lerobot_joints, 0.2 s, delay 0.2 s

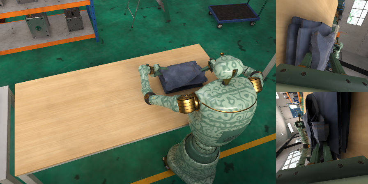R joints 49 51 -50 87 -69 73 -16, 501 -172 80, 2 94 -34, 0 -34 -94, 10. L joints 56 29 -36 61 142 -96 36, 585 136 91, -1 -94 -35, -1 -35 94, 48. Torso joints 284. Base. Camera -544 789 1437, 58 -21 -79, -32 -95 2
{"right_j1.pos": 48.9, "right_j2.pos": 51.4, "right_j3.pos": -50.5, "right_j4.pos": 87.2, "right_j5.pos": -69.2, "right_j6.pos": 73.1, "right_j7.pos": -15.8, "right_grip.pos": 9, "left_j1.pos": 56.4, "left_j2.pos": 28.6, "left_j3.pos": -36.1, "left_j4.pos": 61.2, "left_j5.pos": 141.7, "left_j6.pos": -95.7, "left_j7.pos": 36.2, "left_grip.pos": 44, "t1.pos": 284.5, "forward.pos": 0.0, "left.pos": 0.0, "turn_left.pos": 0.0}

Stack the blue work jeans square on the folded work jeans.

{"right_j1.pos": 49.0, "right_j2.pos": 51.3, "right_j3.pos": -50.6, "right_j4.pos": 87.0, "right_j5.pos": -69.3, "right_j6.pos": 73.5, "right_j7.pos": -16.1, "right_grip.pos": 5, "left_j1.pos": 58.7, "left_j2.pos": 26.7, "left_j3.pos": -36.3, "left_j4.pos": 56.1, "left_j5.pos": 141.9, "left_j6.pos": -97.3, "left_j7.pos": 35.0, "left_grip.pos": 44, "t1.pos": 284.3, "forward.pos": -0.1, "left.pos": -0.2, "turn_left.pos": 0.0}
